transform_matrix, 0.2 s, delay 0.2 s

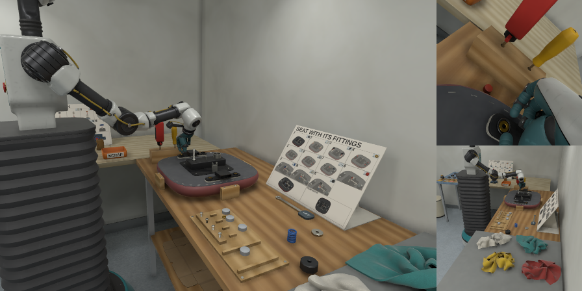R 568 12 67, 0 1 -100, 14 99 1, 12, tips 18 28 106, 17 66 107, 7 44 73, -10 40 64, -21 38 58. Base. Camera -49 -1201 473, 55 79 -26, 82 -57 2
matrix: -0.990 0.142 0.002 0.568 0.142 0.990 0.007 0.012 -0.001 0.007 -1.000 0.067; gripper: 0.012; thumb: 0.018 0.028 0.106; index: 0.017 0.066 0.107; middle: 0.007 0.044 0.073; ring: -0.010 0.040 0.064; little: -0.021 0.038 0.058
base: 0.000 0.000 0.000

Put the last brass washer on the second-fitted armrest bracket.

matrix: -0.931 0.366 0.004 0.552 0.366 0.931 0.001 -0.072 -0.004 0.002 -1.000 0.118; thumb: 0.017 0.027 0.106; middle: 0.007 0.043 0.074; ring: -0.010 0.041 0.066; little: -0.021 0.039 0.059
